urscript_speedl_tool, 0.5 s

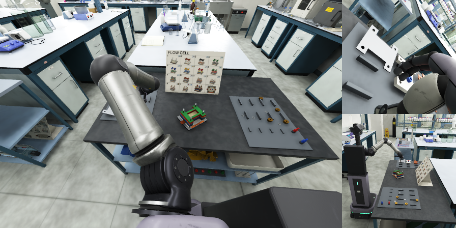R -217 497 534, -19 98 7, -91 -20 36, 52, tips 12 7 105, 20 72 105, 5 71 105, -8 34 56. Base. Head -86 49. Camera 604, 0 75 66, 100 0 0

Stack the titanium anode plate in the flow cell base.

speedl(in_tool([0.039, 0.209, 0.066, -0.13, 0.10, -0.41]), a=5)
rq_move(89)
set_thumb([0.000, 0.000, 0.000])
set_index([0.000, 0.000, 0.000])
set_middle([0.000, 0.000, 0.000])
set_ring([0.000, 0.000, 0.000])
set_base([0.000, 0.000, 0.000])
set_head([0.00, 0.00])
